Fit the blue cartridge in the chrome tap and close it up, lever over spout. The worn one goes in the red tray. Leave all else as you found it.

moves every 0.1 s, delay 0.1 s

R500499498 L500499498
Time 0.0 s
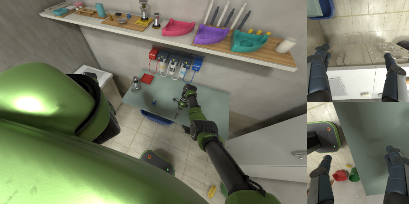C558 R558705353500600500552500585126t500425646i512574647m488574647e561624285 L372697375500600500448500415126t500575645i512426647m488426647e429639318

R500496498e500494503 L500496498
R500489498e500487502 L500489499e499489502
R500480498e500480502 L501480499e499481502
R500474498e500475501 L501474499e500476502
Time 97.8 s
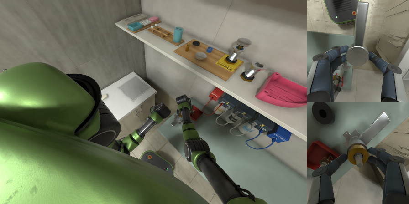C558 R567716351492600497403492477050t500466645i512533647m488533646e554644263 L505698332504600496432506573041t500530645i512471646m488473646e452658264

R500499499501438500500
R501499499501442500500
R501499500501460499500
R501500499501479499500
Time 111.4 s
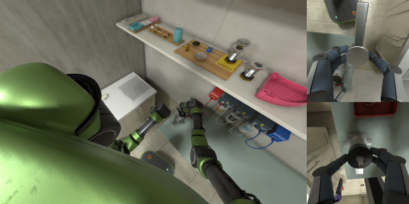C558 R566716353504600496571494430047t500471643i512535646m488535646e562647258 L506698332504600496432506573041t500530645i512471646m488473646e453658265

R502498498
hold
R501498498501500500500
hold
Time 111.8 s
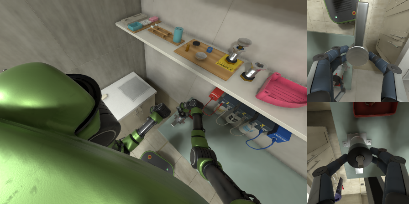C558 R566716352504600496571494430047t500470643i512535646m488534646e562647257 L505698332504600496432506573041t500530645i512471646m488473646e453658264

hold
R501499498t500530488i500472493m500472493
R501500498500499500500t500511498i500490499m500490499
Rt500499500i500501500m500501500
R501500498500500500500t500498500i500502500m500502500
R501500499t500498500i500503500m500503500
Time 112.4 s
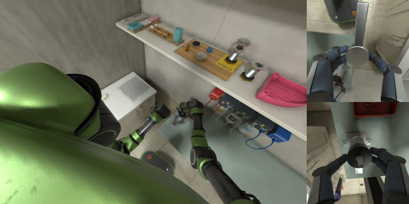C558 R566716352504600496571494430049t500468644i512535646m488535646e562647257 L505698332504600496432506573041t500530645i512471646m488473646e452658264

R501497499t500498500i500504500m500504500
R501485499t500489501i500509500m500508500
R501471497501501500500t500487501i500506500
R502459490501502500500 Lt500474492i500521494m500521493
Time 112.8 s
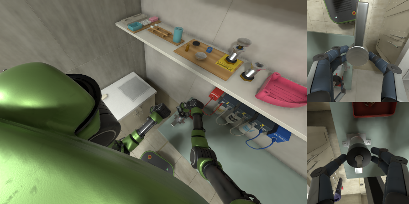C558 R566715351504600496571494430059t500464644i512540646m488539646e562647257 L505698332504600496432506573041t500530645i512471646m488473646e452658264

R504456480500503500500t500496500 L502499499
R509466464499503500500 L512499502
R514480449499504500500t500501500 L526498507
R517492439499504500500t500501501 L542498512
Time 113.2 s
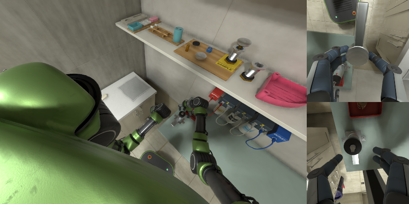C558 R569699343504600496569495427072t500454645i512543646m488544646e561652246 L508698332504600496432506573041t500530645i512471646m488473646e455658267

R518497436500504500500 L553498515
R518499436500503500500 L558497517
R518500437499503500500 L559497518
R517499438499503500500 L559497518
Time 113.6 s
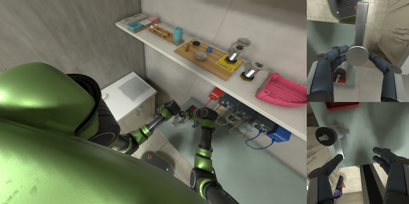C558 R574698324504600497565495424072t500455646i512543646m488544646e559657231 L523698338503600496432506573041t500530645i512471646m488473646e466658276

R515499441499503500500 L559497518
R512500452499503500500 L559497518
R508500466 L558497518
R504500481 L556497517
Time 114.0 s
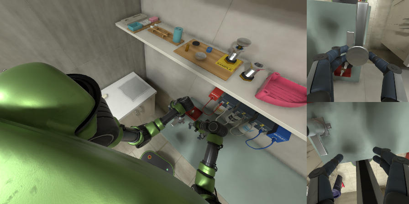C558 R580698303503600496562495422072t500455646i512543646m488544646e554658214 L545697345503600496432505573041t500530645i512471646m488473646e484654287

R502500491500501500500 L551499516
L537506511
L523514507
L510518503
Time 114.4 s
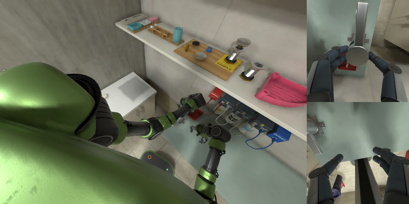C558 R581698298503600496561495421072t500455646i512543646m488544646e552658210 L564698350503600496432505573041t500530645i512471646m488473646e500646295

L503518501501501499500
L499517499
L498516499
L499514499
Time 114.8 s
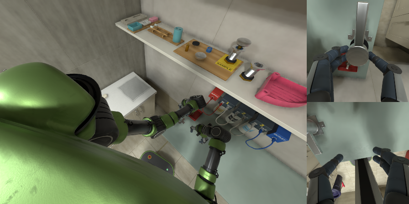C558 R581698298503600496561495421072t500455646i512543646m488544646e552658210 L567705351503600496432505573041t500530645i512471646m488473646e502644296

L499513499
L500510499
L500505499
hold
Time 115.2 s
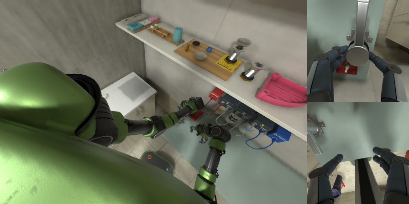C558 R581698298503600496561495421072t500455646i512543646m488544646e552658210 L567710351504600496432505573041t500530645i512471646m488473646e502644296

hold
hold
hold
L500499499500499500500t500486497i500511498m500510498
Lt500501500i500501500m500501500
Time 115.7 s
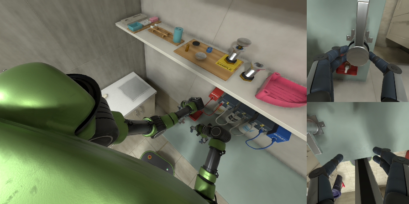C558 R581698298503600496561495421072t500455646i512543646m488544646e552658210 L567710352504600496432505573041t500530645i512471646m488473646e503644297

Lt500501500i500499500m500499500
L500498499t500502500i500497500m500497500
L499498499t500502500i500496500m500496500
L499496499t500507500i500492500m500491500
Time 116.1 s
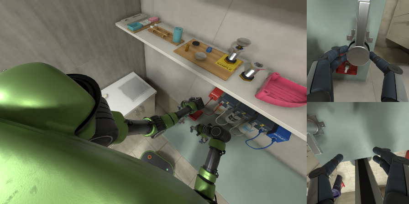C558 R581698298503600496561495421072t500455646i512543646m488544646e552658210 L567710352504600496432505573047t500534645i512469646m488471646e503644297

L499487499500499500500t500517499i500484500m500483500
L498477499t500516500m500484501
L494469498t500510500i500490500
L487469496t500503500m500495500
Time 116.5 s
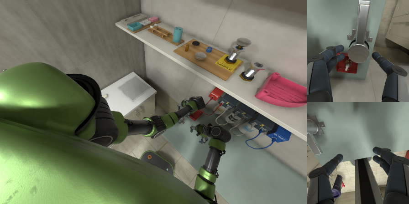C558 R581698298503600496561495421072t500455646i512543646m488544646e552658210 L567704351504600496431505572076t500549645i512455646m488455647e502644296

L474477492500501500500
L462488488
L452497484
L449500483
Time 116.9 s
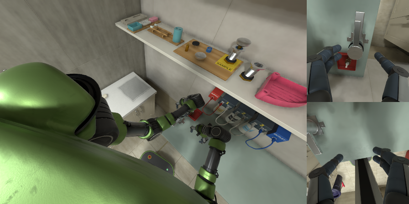C558 R581698298503600496561495421072t500455646i512543646m488544646e552658210 L559697349504600497432505573080t500550645i512453646m488453647e495648293

L455500485
L465500489499501500500
L478500493
R500500499
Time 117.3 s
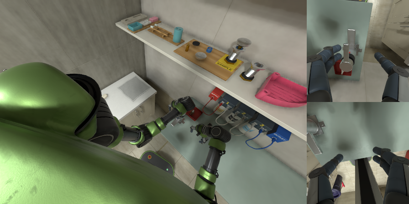C558 R581698298503600496561495421072t500455646i512543646m488544646e553658211 L544697344504600496432506573080t500550645i512453646m488452647e482654286

hold
L499500499
hold
hold
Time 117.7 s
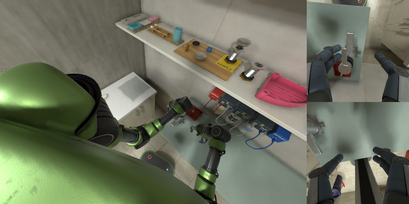C558 R581698298503600496561495421072t500455646i512543646m488544646e552658210 L541697343504600496432506573080t500550645i512453646m488452647e480655285

hold
hold
L498499500
hold
hold
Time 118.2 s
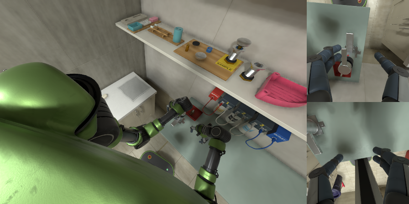C558 R581698298503600496561495421072t500455646i512543646m488544646e552658210 L541697343504600496432506573080t500550645i512453646m488452647e480655285

hold
hold
hold
hold
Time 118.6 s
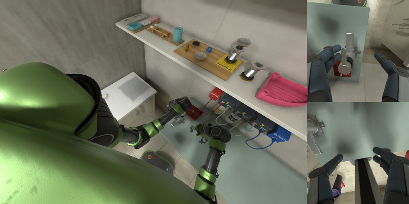C558 R581698298503600496561495421072t500455646i512543646m488544646e552658210 L540697343504600496432506573080t500550645i512453646m488452647e480655285

hold
hold
hold
hold
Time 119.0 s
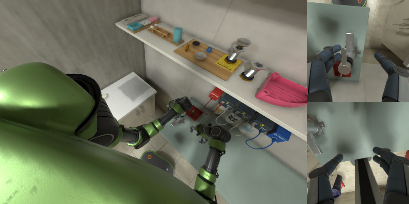C558 R581698298503600496561495421072t500455646i512543646m488544646e552658210 L540697343504600496432506573080t500550645i512453646m488452647e480655285

done
